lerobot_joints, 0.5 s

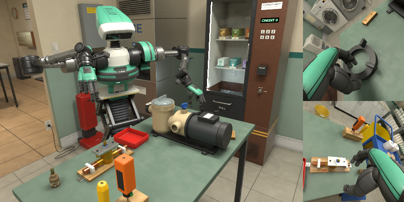R joints 108 73 -85 122 -109 83 -123, 478 -269 280, 0 -1 -100, 99 -15 0, 59, tips 15 10 124, 24 84 126, 6 84 125, -10 40 66, -22 39 60. L joints 47 91 -61 131 39 -68 86, 411 365 80, 0 0 -100, -85 -52 0, 40, tips 15 -19 124, 24 -74 125, 6 -74 125, -10 -40 66, -22 -39 59. Torso joints 272. Base. Camera 1406 -462 573, -84 43 -33, 47 88 -4
{"right_j1.pos": 108.3, "right_j2.pos": 73.3, "right_j3.pos": -85.3, "right_j4.pos": 121.9, "right_j5.pos": -109.1, "right_j6.pos": 82.7, "right_j7.pos": -123.3, "right_grip.pos": 62, "right_thumb_x.pos": 14.7, "right_thumb_y.pos": 9.6, "right_thumb_z.pos": 124.2, "right_index_x.pos": 24.2, "right_index_y.pos": 84.1, "right_index_z.pos": 125.7, "right_middle_x.pos": 6.4, "right_middle_y.pos": 84.0, "right_middle_z.pos": 125.4, "right_ring_x.pos": -10.1, "right_ring_y.pos": 39.9, "right_ring_z.pos": 66.1, "right_little_x.pos": -21.6, "right_little_y.pos": 39.2, "right_little_z.pos": 59.7, "left_j1.pos": 46.9, "left_j2.pos": 91.5, "left_j3.pos": -61.0, "left_j4.pos": 131.4, "left_j5.pos": 39.2, "left_j6.pos": -67.6, "left_j7.pos": 86.1, "left_grip.pos": 42, "left_thumb_x.pos": 15.4, "left_thumb_y.pos": -19.1, "left_thumb_z.pos": 124.0, "left_index_x.pos": 23.8, "left_index_y.pos": -74.3, "left_index_z.pos": 125.5, "left_middle_x.pos": 6.2, "left_middle_y.pos": -74.0, "left_middle_z.pos": 125.0, "left_ring_x.pos": -9.8, "left_ring_y.pos": -40.1, "left_ring_z.pos": 66.1, "left_little_x.pos": -21.6, "left_little_y.pos": -38.9, "left_little_z.pos": 59.4, "t1.pos": 272.0, "forward.pos": 0.0, "left.pos": 0.0, "turn_left.pos": 0.0}

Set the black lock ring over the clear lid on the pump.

{"right_j1.pos": 108.3, "right_j2.pos": 73.4, "right_j3.pos": -85.3, "right_j4.pos": 121.9, "right_j5.pos": -109.1, "right_j6.pos": 82.7, "right_j7.pos": -123.3, "right_grip.pos": 62, "right_thumb_x.pos": 14.8, "right_thumb_y.pos": 9.5, "right_thumb_z.pos": 124.2, "right_index_x.pos": 24.2, "right_index_y.pos": 84.3, "right_index_z.pos": 125.7, "right_middle_x.pos": 6.3, "right_middle_y.pos": 84.1, "right_middle_z.pos": 125.5, "right_ring_x.pos": -10.1, "right_ring_y.pos": 40.0, "right_ring_z.pos": 66.3, "right_little_x.pos": -20.9, "right_little_y.pos": 39.0, "right_little_z.pos": 59.3, "left_j1.pos": 44.8, "left_j2.pos": 89.6, "left_j3.pos": -62.7, "left_j4.pos": 129.5, "left_j5.pos": 35.3, "left_j6.pos": -65.5, "left_j7.pos": 87.3, "left_grip.pos": 41, "left_thumb_x.pos": 15.4, "left_thumb_y.pos": -20.1, "left_thumb_z.pos": 124.0, "left_index_x.pos": 23.8, "left_index_y.pos": -72.8, "left_index_z.pos": 125.5, "left_middle_x.pos": 6.2, "left_middle_y.pos": -73.1, "left_middle_z.pos": 125.0, "left_ring_x.pos": -9.8, "left_ring_y.pos": -40.2, "left_ring_z.pos": 66.1, "left_little_x.pos": -21.4, "left_little_y.pos": -38.8, "left_little_z.pos": 59.5, "t1.pos": 272.0, "forward.pos": 0.1, "left.pos": -0.1, "turn_left.pos": 0.0}
